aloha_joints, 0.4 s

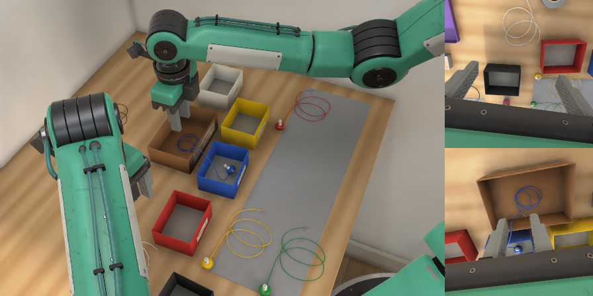R joints 41 -10 -32 60 14 -100 22, 657 23 885, 0 -1 -100, 19 -98 1, 31. L joints 36 45 -41 105 57 -103 40, 547 301 971, 0 0 -100, 0 -100 0, 110. Torso joints 776. Camera 190 512 1573, 39 -52 -76, -83 -56 -4
[0.632, 0.782, -0.710, 1.837, 0.992, -1.797, 0.705, 1.00, 0.717, -0.167, -0.559, 1.051, 0.241, -1.741, 0.378, 0.29, 0.776]

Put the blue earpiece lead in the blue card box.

[0.632, 0.782, -0.710, 1.837, 0.992, -1.797, 0.705, 1.00, 0.719, -0.187, -0.561, 0.916, 0.234, -1.616, 0.361, 0.14, 0.776]
